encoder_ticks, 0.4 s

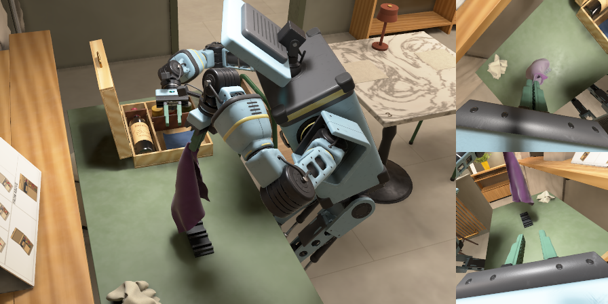R joints 91 53 -60 112 -58 49 133, 479 -86 214, 3 92 -39, 100 -4 0, 30. L joints 144 55 -73 114 105 -106 18, 441 256 372, 31 -6 -95, -68 -71 -18, 2. Torso joints 389. Base. Camera 546 1307 1192, -14 -77 -62, -99 16 3
3085,2653,1361,3326,1384,2602,3559,30,3681,2676,1214,3349,3247,843,2250,2,389,0,0,2048

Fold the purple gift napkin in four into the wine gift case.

3017,2620,1381,3340,1401,2495,3524,30,3686,2546,1227,3268,3227,863,2155,5,390,0,0,2048
